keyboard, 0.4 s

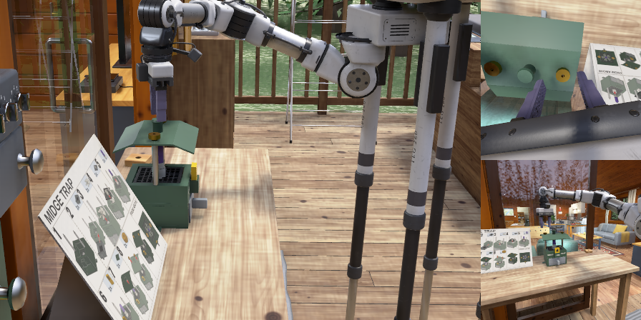R -180 420 1482, -1 100 0, 32 0 -95, 50. Base. Camera 1504, 0 34 94, 100 -1 0

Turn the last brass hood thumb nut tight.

> d44 r39 w26
